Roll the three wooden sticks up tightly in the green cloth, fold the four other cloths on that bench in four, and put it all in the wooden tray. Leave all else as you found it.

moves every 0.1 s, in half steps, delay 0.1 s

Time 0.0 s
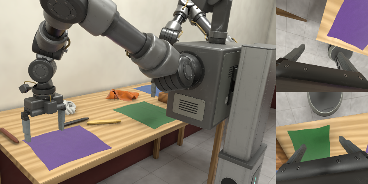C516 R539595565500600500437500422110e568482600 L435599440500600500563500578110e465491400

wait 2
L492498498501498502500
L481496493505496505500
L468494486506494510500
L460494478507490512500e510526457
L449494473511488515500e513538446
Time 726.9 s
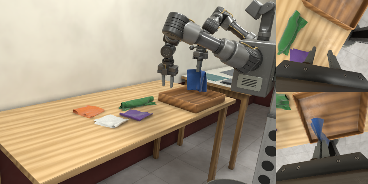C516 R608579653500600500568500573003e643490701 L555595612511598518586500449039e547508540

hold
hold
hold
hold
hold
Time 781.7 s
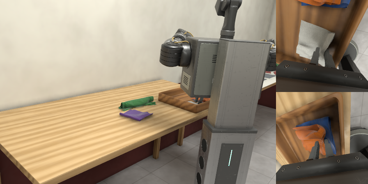C516 R643627681475594523568534435018e714533661 L612628645485598514571521433018e573527649

R500464502492500492500 L498460501495500495500
R495452503490500489500 L493450502494500492500
R492446506489500487500 L490446508492500492500
R487448511485500484500 L483448512490500489500
R484452517484500482500 L477450517490500489500
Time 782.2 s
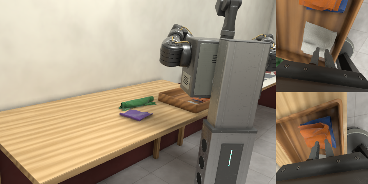C516 R642618682482597517571525434018e709525662 L611619646490599510572514432018e566521650

R481458520484500482500 L474456521490500489500
R481462520485500484500e433462506 L475462519492500492500e443472498
R484470517487500486500 L480470516494500492500
R488476514490500489500 L485476513495500495503
R492484508494500492500 L490482508495500497500
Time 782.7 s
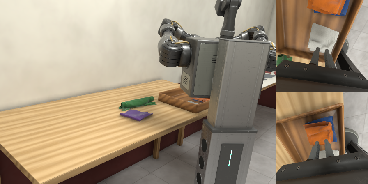C516 R638608686496600504573506432018e694515663 L605608651498600502573503432018e551514650

R494488507495500495500 L493490504
L497496503
hold
hold
hold
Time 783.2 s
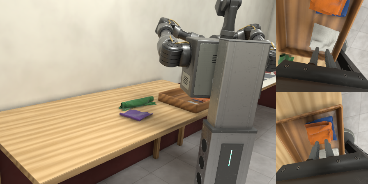C516 R637605687500600500573500431018e688513664 L603605652500600500573500432021e547513650

hold
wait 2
L498492500503500497503
L496484501503500495515
L489468502508500492500
L485456504511500490516
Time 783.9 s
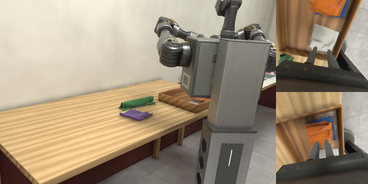C516 R637605687500600500573500431018e689513664 L603603652502600502573500432036e545512649

L483446504513500489500
L483446504514500487508
L486450505513500489500
L489462503509500490503
L491474502506500493500
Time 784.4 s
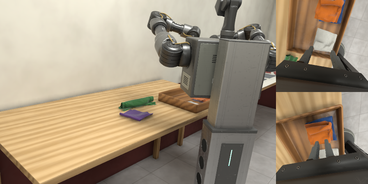C516 R637605687500600500573500431018e689513664 L599591653512598513573500432060e534505646

L496484501
L498492501502500499500
hold
hold
hold
R498502500500496500500
